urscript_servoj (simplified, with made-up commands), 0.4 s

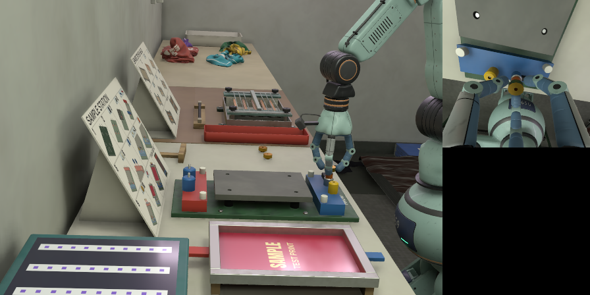R joints -16 -5 133 -4 43 127, 279 80 90, -1 0 -100, -32 -95 0, 31, tips 0 -24 147, 21 11 146, -20 11 146. Torso joints 208. Base. Camera 628 1444 561, -5 -95 -30, -100 4 5
servoj([-0.2708, -0.0919, 2.3260, -0.0660, 0.7445, 2.2159])
rq_move(199)
set_thumb([0.000, -0.024, 0.147])
set_index([0.021, 0.011, 0.146])
set_middle([-0.020, 0.011, 0.146])
set_torso([0.208])
set_base([0.000, 0.000, 0.0000])

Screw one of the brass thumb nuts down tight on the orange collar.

servoj([-0.2682, -0.0892, 2.3224, -0.0608, 0.7505, 1.2878])
